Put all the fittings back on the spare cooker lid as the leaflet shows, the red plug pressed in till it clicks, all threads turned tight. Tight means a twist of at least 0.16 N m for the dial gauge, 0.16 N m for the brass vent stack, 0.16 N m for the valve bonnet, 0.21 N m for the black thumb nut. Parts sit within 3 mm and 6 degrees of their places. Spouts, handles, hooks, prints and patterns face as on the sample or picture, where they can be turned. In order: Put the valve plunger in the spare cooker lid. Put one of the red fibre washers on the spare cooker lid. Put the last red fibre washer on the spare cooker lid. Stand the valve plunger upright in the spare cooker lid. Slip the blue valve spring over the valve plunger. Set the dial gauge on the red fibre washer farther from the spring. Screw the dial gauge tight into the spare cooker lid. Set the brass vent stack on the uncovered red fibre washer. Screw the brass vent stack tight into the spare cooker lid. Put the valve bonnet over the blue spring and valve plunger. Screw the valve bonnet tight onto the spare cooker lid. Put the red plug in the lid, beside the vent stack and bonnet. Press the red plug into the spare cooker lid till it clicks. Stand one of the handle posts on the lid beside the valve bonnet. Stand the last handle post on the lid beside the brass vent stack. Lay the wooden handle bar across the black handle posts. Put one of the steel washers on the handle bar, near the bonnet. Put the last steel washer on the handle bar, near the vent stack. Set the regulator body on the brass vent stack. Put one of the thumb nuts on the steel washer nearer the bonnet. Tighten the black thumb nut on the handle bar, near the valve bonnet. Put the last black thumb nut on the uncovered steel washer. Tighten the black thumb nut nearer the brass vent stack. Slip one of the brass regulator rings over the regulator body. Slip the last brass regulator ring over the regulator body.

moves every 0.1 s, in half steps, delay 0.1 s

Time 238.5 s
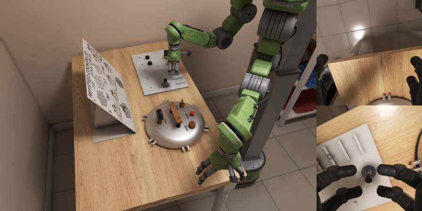C546 R513712524500600499475499403026t518477631i518519631m482518631r482482631e580678549 L547698354500600501400500492126t518574647i518426647m482426647r482574647e583654420

R502522567502576500500t500505498i500493497m500493497r500507497
R502522567500576500500t500504500i500499500m500499500r500501500
R502524567500574500500t500504499i500495498m500496498r500504498
R504526566502570500500t500501501i500503501m500503501r500496501
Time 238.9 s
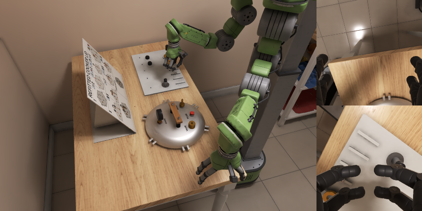C546 R513717538500600499426499433017t518482630i518515629m482515630r482485629e584683550 L547698354500600501400500492126t518574647i518426647m482426647r482574647e583654420

R504526566502564500500i500503501m500503501r500497501
R501526565502552500500
R501528565500540500500
R501532563500526500500
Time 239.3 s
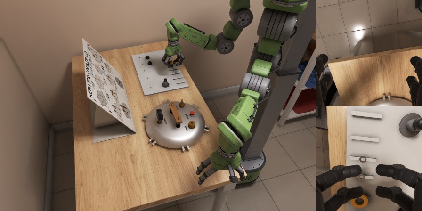C546 R513723552500600499405500468020t518482630i518518630m482518630r482482630e585687550 L547698354500600501400500492126t518574647i518426647m482426647r482574647e583654420

R502534559502512502500
R502534546502504502500
R501530530
R503518516
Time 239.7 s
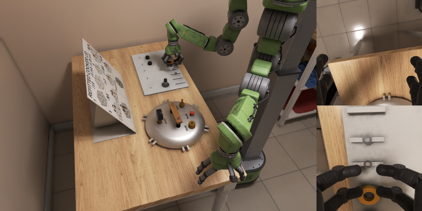C546 R513731562500600500404500474020t518482630i518518630m482518630r482482630e586689550 L547698354500600501400500492126t518574647i518426647m482426647r482574647e583654420

hold
hold
hold
R500512500
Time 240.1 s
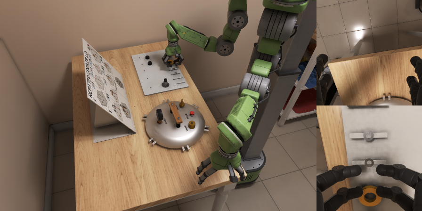C546 R513732563500600500404500474020t518482630i518518630m482518630r482482630e586689550 L547698354500600501400500492126t518574647i518426647m482426647r482574647e583654420

R500522500
R502524502
R502518502
R502510502
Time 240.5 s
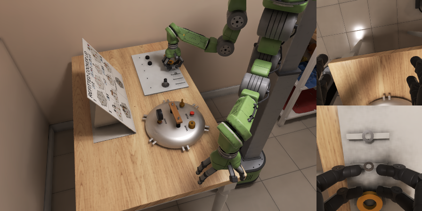C546 R513736563500600500404500474020t518482630i518518630m482518630r482482630e587690550 L547698354500600501400500492126t518574647i518426647m482426647r482574647e583654420

hold
hold
Rt500504500i500498500m500497500r500502500
Rt500506500i500495500m500495500r500505500
hold
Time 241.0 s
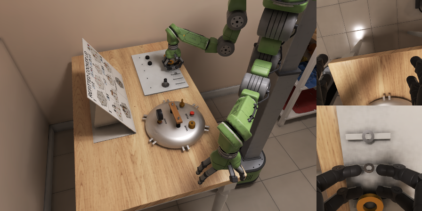C546 R513737563500600500404500474017t518484630i518517630m482517630r482483630e587690550 L547698354500600501400500492126t518574647i518426647m482426647r482574647e583654420

Rt500504500i500495500m500495500r500505500
Rt500499500i500499500m500499500r500501500
Rt500501499i500496498m500496498r500503498
Rt500501498i500495497r500503497
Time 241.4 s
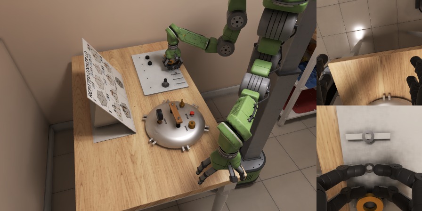C546 R513737563500600500404500474011t518487630i518514631m482512630r482488630e587690550 L547698354500600501400500492126t518574647i518426647m482426647r482574647e583654420

Rt500503499i500495498m500495498r500504498
Rm500497499r500503499
Ri500495498
Rt500504498
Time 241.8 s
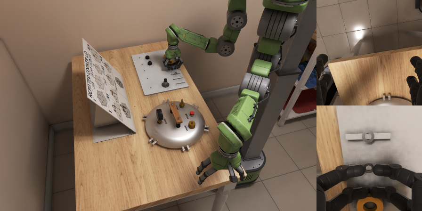C546 R513737563500600500404500473010t518487630i518513630m482508628r482492628e587690550 L547698354500600501400500492126t518574647i518426647m482426647r482574647e583654420

R500498500
R501484494
R501466482
R500454455500498500500
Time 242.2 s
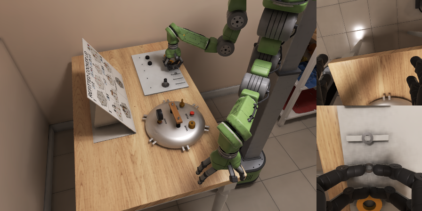C546 R513733561500600500404500474010t518487631i518513630m482508628r482492628e587690550 L547698354500600501400500492126t518574647i518426647m482426647r482574647e583654420

R499450427500492500500
R499452405500480500500
R499458392498470498500
R499462389498458498500
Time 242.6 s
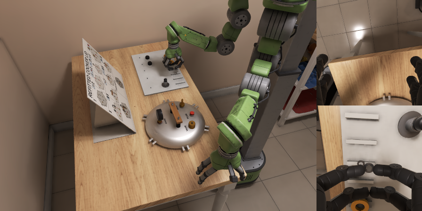C546 R513723541500600501408500461010t518487631i518513630m482508628r482492628e584688550 L547698354500600500400500492126t518574647i518426647m482426647r482574647e583654420

R499466389498448500500
R500470386498446500500
R500472384498444498500
R500474384498444498500
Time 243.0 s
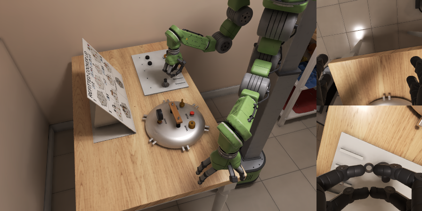C546 R512716516500600501431501428010t518487630i518513630m482508628r482492628e577682546 L547698354500600500400500492126t518574647i518426647m482426647r482574647e583654420

R498476385498444500500
R498478385498444500500
R500480384498444498500
R500480382498444498500
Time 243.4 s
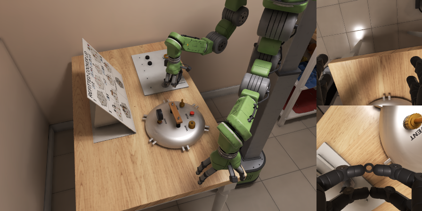C546 R512712494500600501461501408010t518487630i518513630m482508628r482492628e570678539 L547698354500600500400500492126t518574647i518426647m482426647r482574647e583654420

R498482383496444501500
R498484383496446501500
R498486385498446500500
R498490383498452500500
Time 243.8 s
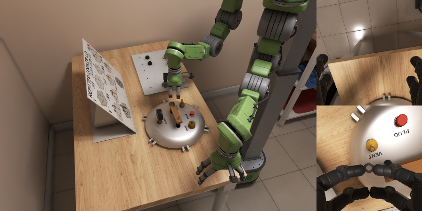C546 R511709464500600501506501400010t518487630i518513630m482508628r482492628e559671519 L547698354500600500400500492126t518574647i518426647m482426647r482574647e583654420

R498494385498462500500
R499498391496476501500
R499504403496488501500
R498512433
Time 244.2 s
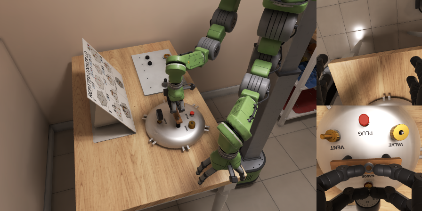C546 R511709440501600501525501403010t518487630i518513630m482508628r482492628e553663502 L547698354500600500400500492126t518574647i518426647m482426647r482574647e583654420

R499516462
R499510484
hold
hold
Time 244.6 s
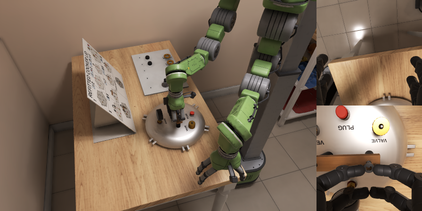C546 R511711435500600500526500403010t518487630i518513630m482508628r482492628e552661499 L547698354500600500400500492126t518574647i518426647m482426647r482574647e583654420

hold
R500500502
hold
R502500502
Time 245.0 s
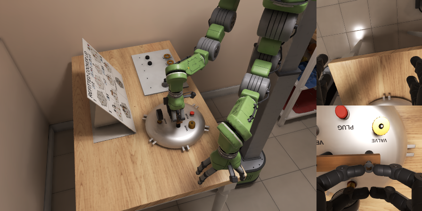C546 R511711435500600500526500403010t518487630i518513630m482508628r482492628e552662499 L547698354500600501400500492126t518574647i518426647m482426647r482574647e583654420

R503502504
R503506504
R500512502
R500516502
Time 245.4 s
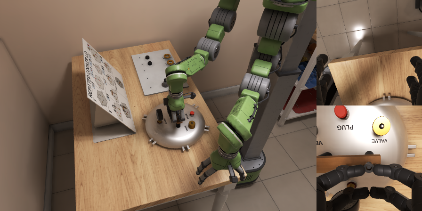C546 R511713435500600500526500403010t518487630i518513630m482508628r482492628e552662499 L547698354500600501400500492126t518574647i518426647m482426647r482574647e583654420

R503518504
R502512502
R502504502
hold
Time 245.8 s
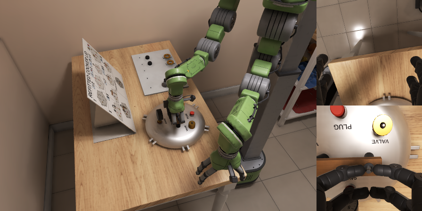C546 R511716435500600500526500403010t518487630i518513630m482508628r482492628e552663499 L547698354500600501400500492126t518574647i518426647m482426647r482574647e583654420

hold
hold
Rt500502499i500497499
R500496502t500499500i500499500
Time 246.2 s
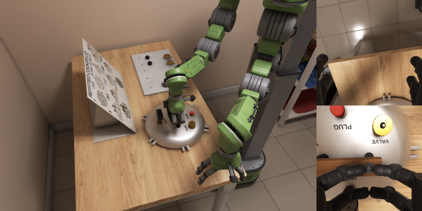C546 R511716435500600500526500403010t518487631i518513631m482508628r482492628e552663499 L547698354500600501400500492126t518574647i518426647m482426647r482574647e583654420

Ri500501500m500501500r500499500
R501492504t500498500i500502500m500502500r500498500
R503478504t500497500i500504500m500506501r500495501
R502464512t500496500i500505500m500508502r500492502
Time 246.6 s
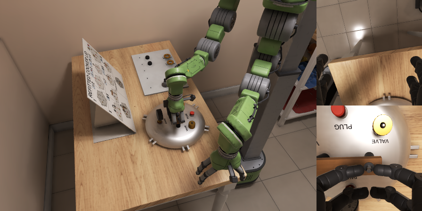C546 R511714435500600500526500403014t518485631i518515631m482510628r482490628e552662499 L547698354500600501400500492126t518574647i518426647m482426647r482574647e583654420

R504460546i500503500m500508502r500493502
R504464582500506500500r500495502
R507480608500520500500r500497501
R507496621502534500500
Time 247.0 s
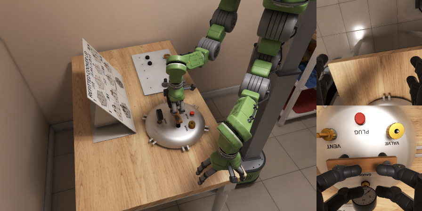C546 R511707450500600499519499402020t518482631i518518631m482517630r482483630e555668510 L547698354500600501400500492126t518574647i518426647m482426647r482574647e583654420

R508510625502546500500
R508516625502558500500
R506520625502562498500
R505522623502564498500
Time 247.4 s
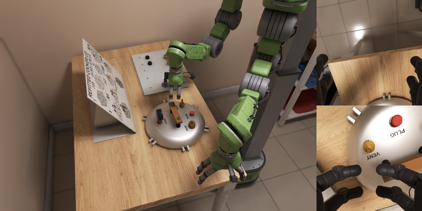C546 R513710477500600499479499402020t518482631i518518631m482517630r482482630e563676528 L547698354500600501400500492126t518574647i518426647m482426647r482574647e583654420

R507524623502564500500
R507526623504564499500
R506528625504564499500
R505530623502564500500
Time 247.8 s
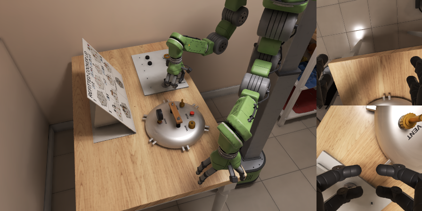C546 R514715503500600499437499423020t518482631i518518631m482517630r482482630e574681543 L547698354500600501400500492126t518574647i518426647m482426647r482574647e583654420

R507534623502564500500
R507534623502562500500
R507536623502556500500
R507538621502548500500
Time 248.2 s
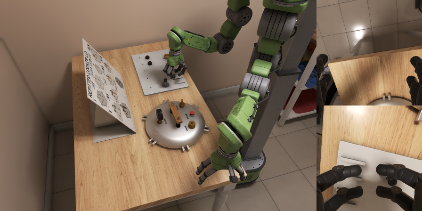C546 R515722528500600499409499458020t518482631i518518631m482517630r482482630e584686550 L547698354500600501400500492126t518574647i518426647m482426647r482574647e583654420

R506538613502534500500
R506538601502518500500
R505534574
R504526546502502500500
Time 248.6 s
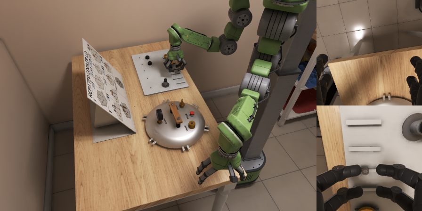C546 R516730549500600499404500473020t518482631i518518631m482517630r482482630e590689550 L547698354500600501400500492126t518574647i518426647m482426647r482574647e583654420

R502516524
hold
hold
hold
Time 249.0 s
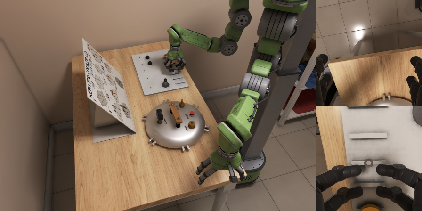C546 R516732552500600500404500474020t518482631i518518631m482517630r482482630e590689550 L547698354500600501400500492126t518574647i518426647m482426647r482574647e583654420

R502510502
R502522502
R500524502
R500518502
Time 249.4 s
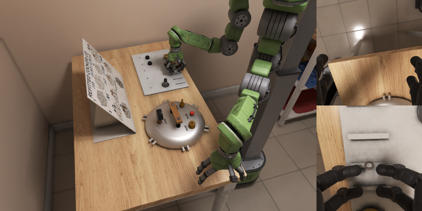C546 R516736552500600500404500474020t518482631i518518631m482517630r482482630e591689550 L547698354500600501400500492126t518574647i518426647m482426647r482574647e583654420

R502510502500500502500
hold
hold
hold
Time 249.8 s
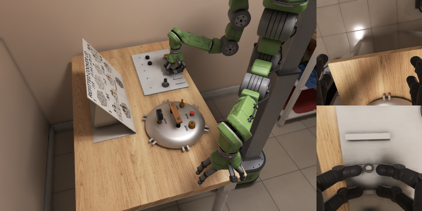C546 R516737552500600500404500474019t518482630i518518630m482517630r482482630e592689550 L547698354500600501400500492126t518574647i518426647m482426647r482574647e583654420

Rt500506500i500495500m500495500r500505500
hold
hold
Rt500498500i500499500m500499500r500501500
Rt500500499i500497498m500497498r500503498
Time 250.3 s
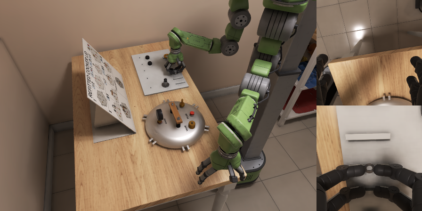C546 R516737552500600500404500474011t518487630i518514630m482513630r482487630e592689550 L547698354500600501400500492126t518574647i518426647m482426647r482574647e583654420

Rt500502499i500495498m500495498r500505498
R500500502t500503499i500495498
hold
Rt500504499i500494498
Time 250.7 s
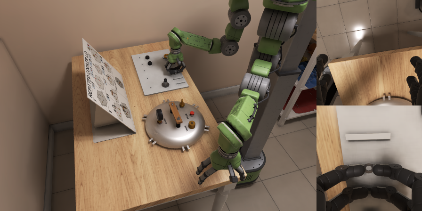C546 R516737552500600500404500474011t518487630i518513630m482508628r482492628e592689550 L547698354500600501400500492126t518574647i518426647m482426647r482574647e583654420

Rm500499500
Rr500501500
R501492496
R500474486
R496458464500496500500
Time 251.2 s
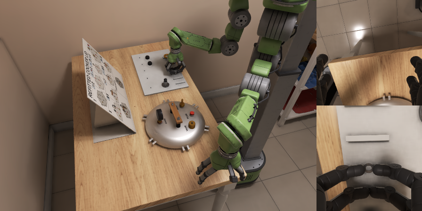C546 R516734550500600500404500474010t518487631i518513631m482508628r482492628e591689550 L547698354500600501400500492126t518574647i518426647m482426647r482574647e583654420

R492450432500488500500
R490450406500472500500
R487452393500450500500
R486456387498432500500
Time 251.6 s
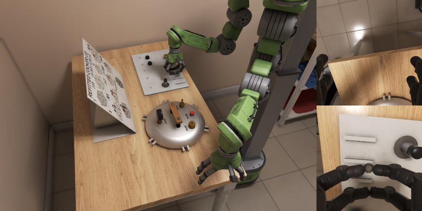C546 R514724531500600501412500453010t518487631i518513631m482508628r482492628e584687550 L547698354500600500400500492126t518574647i518426647m482426647r482574647e583654420

R486458385498424498500
R486462385498422498500
R487464382498420500500
R487466380498418500500
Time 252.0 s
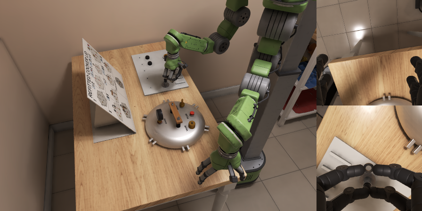C546 R510716506500600501452501413010t518487631i518513631m482508628r482492628e572681542 L547698354500600500400500492126t518574647i518426647m482426647r482574647e583654420

R485468381498418500500
R485472381498422498500
R485476379498426498500
R485482383498440500500
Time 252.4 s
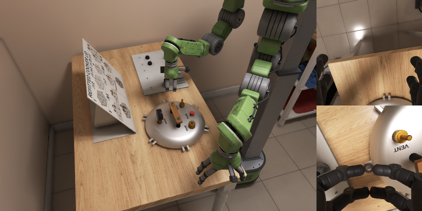C546 R507710479501600501508501400010t518487631i518513631m482508628r482492628e560673527 L547698354500600500400500492126t518574647i518426647m482426647r482574647e583654420

R487488391496462501500
R489500413496480501500
R492512443
R497514470
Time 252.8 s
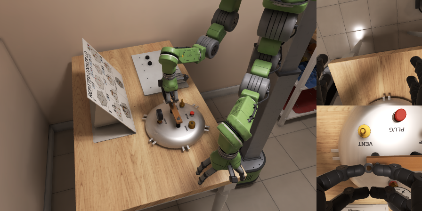C546 R505710459501600501527501404010t518487631i518513631m482508628r482492628e554670514 L547698354500600501400500492126t518574647i518426647m482426647r482574647e583654420

hold
R500500502
hold
hold
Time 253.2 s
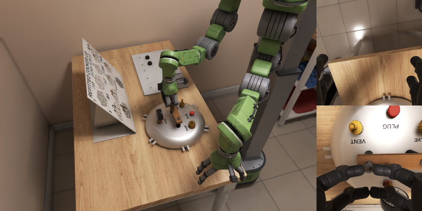C546 R504711458500600500526500404010t518487631i518513631m482508628r482492628e553670514 L547698354500600500400500492126t518574647i518426647m482426647r482574647e583654420

R500502502
R500504502
R500510502
R503516504
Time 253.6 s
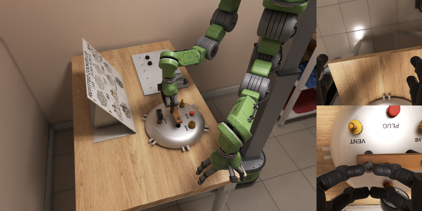C546 R504713458500600500526500404010t518487631i518513631m482508628r482492628e553671514 L547698354500600501400500492126t518574647i518426647m482426647r482574647e583654420

R503516504
R502514502
R502510502
hold
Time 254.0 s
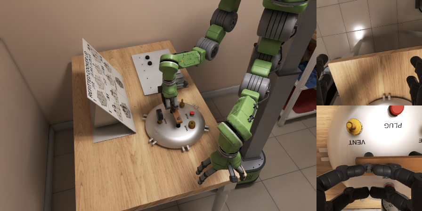C546 R504716458500600500526500404010t518487631i518513631m482508628r482492628e554672514 L547698354500600501400500492126t518574647i518426647m482426647r482574647e583654420

hold
R500498502t500503498i500496498
R500496502t500501499i500499499
Rt500499500i500501500m500501500r500499500
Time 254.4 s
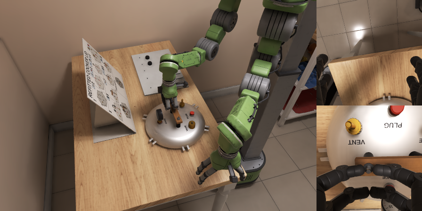C546 R504716458500600500526500404010t518487631i518513631m482508628r482492628e554672514 L547698354500600501400500492126t518574647i518426647m482426647r482574647e583654420

R503492504t500498500m500502500r500498500
R501478506t500497500i500502500m500503500r500497500
R500462510t500497500i500504500m500507501r500494501
R500456522i500503500r500494502
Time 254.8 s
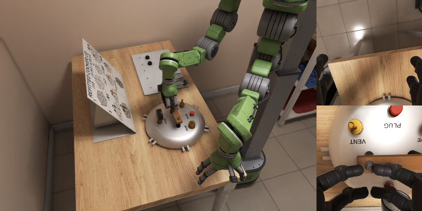C546 R504711459500600500526500404015t518484631i518515631m482511629r482489629e553670514 L547698354500600501400500492126t518574647i518426647m482426647r482574647e583654420

R499460531m500505502r500495502
R498474525m500503501r500497501
hold
hold
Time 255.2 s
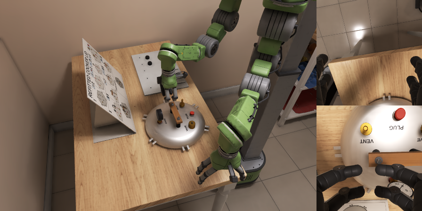C546 R504706463500600499526499404018t518483631i518517631m482516630r482484630e554669516 L547698354500600501400500492126t518574647i518426647m482426647r482574647e583654420

Rr500499500
Rm500501501r500499501
Rt500494506i500507506m500507507r500493507
Rt500478515i500524516m500524516r500476516
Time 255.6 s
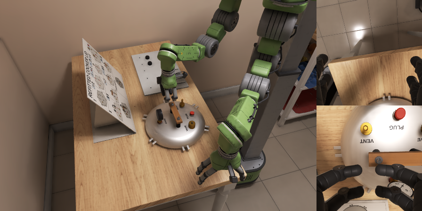C546 R504706463500600500526500404020t518482632i518518632m482518632r482482632e553669516 L547698354500600501400500492126t518574647i518426647m482426647r482574647e583654420

Rt500457517i500544517m500544517r500456517
Rt500452509i500549509m500549509r500451509
Rr500465501
Rt500483497i500518497m500518497r500482497
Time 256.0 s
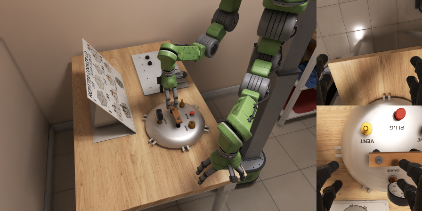C546 R504706463500600500526500404120t518432648i518568648m482568648r482432648e553669516 L547698354500600501400500492126t518574647i518426647m482426647r482574647e583654420

Rm500506498
hold
R503498506t500505500i500497500m500498500r500502500
R501490518t500513500i500491500m500492500r500508500
